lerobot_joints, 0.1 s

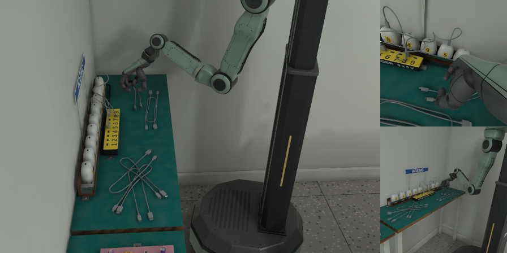R joints 18 10 104 24 -88 -8, 596 -40 61, -9 30 -95, 100 3 -9, 13, tips 22 32 129, 24 76 130, 8 52 89, -13 48 80. Torso joints 655. Base. Camera 91 1732 1114, 11 -82 -56, -99 -16 4
{"j1.pos": 17.5, "j2.pos": 10.3, "j3.pos": 104.5, "j4.pos": 23.7, "j5.pos": -87.5, "j6.pos": -7.9, "grip.pos": 12, "thumb_x.pos": 22.4, "thumb_y.pos": 31.6, "thumb_z.pos": 128.7, "index_x.pos": 23.8, "index_y.pos": 76.0, "index_z.pos": 130.5, "middle_x.pos": 8.1, "middle_y.pos": 52.2, "middle_z.pos": 89.3, "ring_x.pos": -13.4, "ring_y.pos": 48.3, "ring_z.pos": 80.0, "t1.pos": 654.7, "forward.pos": 0.0, "left.pos": 0.0, "turn_left.pos": 0.0}

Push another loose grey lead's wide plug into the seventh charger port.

{"j1.pos": 16.8, "j2.pos": 11.0, "j3.pos": 99.7, "j4.pos": 27.2, "j5.pos": -87.5, "j6.pos": -16.4, "grip.pos": 6, "thumb_x.pos": 22.4, "thumb_y.pos": 38.6, "thumb_z.pos": 128.7, "index_x.pos": 24.2, "index_y.pos": 73.8, "index_z.pos": 130.4, "middle_x.pos": 7.4, "middle_y.pos": 52.2, "middle_z.pos": 89.6, "ring_x.pos": -13.4, "ring_y.pos": 48.1, "ring_z.pos": 79.4, "t1.pos": 654.8, "forward.pos": 0.1, "left.pos": 0.0, "turn_left.pos": 0.0}
